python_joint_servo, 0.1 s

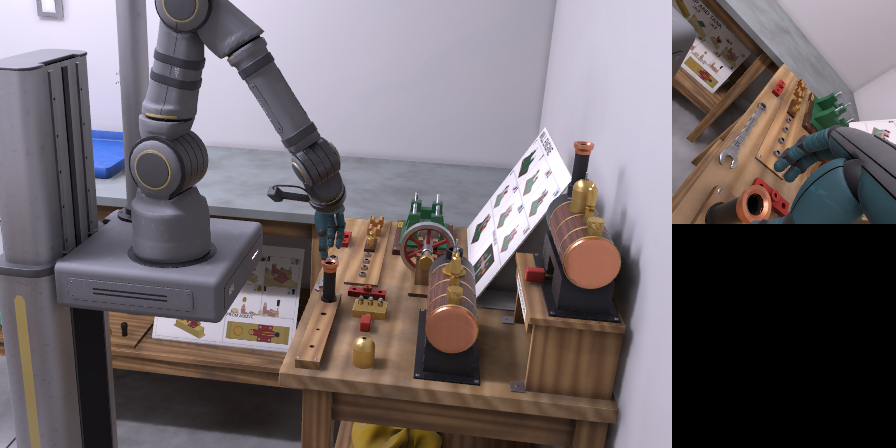R joints 9 2 8 144 59 43 -130, 319 101 119, 4 0 -100, 16 99 0, 46, tips 13 10 104, 20 68 105, 6 69 105. Torso joints 583. Base. Camera 505 -1173 636, -13 93 -34, 99 15 4
arm.servo_j([0.163, 0.037, 0.142, 2.506, 1.031, 0.758, -2.275])
arm.gripper.move(0.046)
arm.move_thumb(0.013, 0.010, 0.104)
arm.move_index(0.020, 0.068, 0.105)
arm.move_middle(0.006, 0.069, 0.105)
torso.move(0.583)
base.move(0.000, 0.000, 0.000)

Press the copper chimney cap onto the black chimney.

arm.servo_j([0.163, 0.028, 0.141, 2.504, 1.021, 0.767, -2.261])
arm.gripper.move(0.045)
arm.move_index(0.020, 0.069, 0.105)
